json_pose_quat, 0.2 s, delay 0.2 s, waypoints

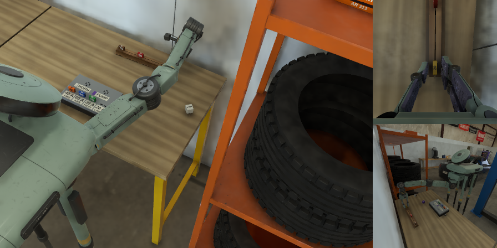R 915 -37 50, -2 34 -94, 100 7 0, 28. Base. Camera -201 -571 1234, 57 21 -80, 45 -89 9
{"arm": {"position": [0.915, -0.037, 0.050], "rotation": [0.127, -0.672, -0.720, -0.120], "gripper": 0.028}, "base": [0.000, 0.000, 0.000]}

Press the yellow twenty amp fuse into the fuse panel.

{"arm": {"position": [0.916, -0.035, 0.047], "rotation": [0.125, -0.672, -0.720, -0.120]}}
